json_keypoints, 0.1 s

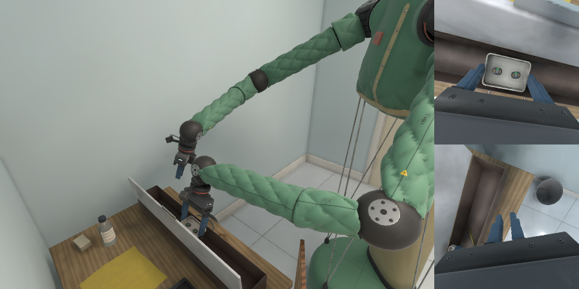R 913 64 908, 34 0 -94, -16 -99 -6, 16. L 831 296 853, 25 25 -93, 72 -70 1, 89. Camera 675 933 1487, 7 -89 -45, -100 -5 -6
{"right": {"points": [872.4, 63.3, 1020.7, 915.7, 81.6, 908.8, 910.0, 45.9, 906.6]}, "left": {"points": [800.4, 265.5, 964.9, 870.1, 257.6, 853.3, 791.8, 333.5, 852.4]}}

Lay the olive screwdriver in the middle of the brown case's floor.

{"right": {"points": [877.6, 38.3, 1024.0, 920.7, 56.2, 912.0, 914.8, 20.5, 909.9]}, "left": {"points": [808.5, 261.1, 922.0, 878.4, 251.7, 812.1, 804.5, 323.5, 807.3]}}
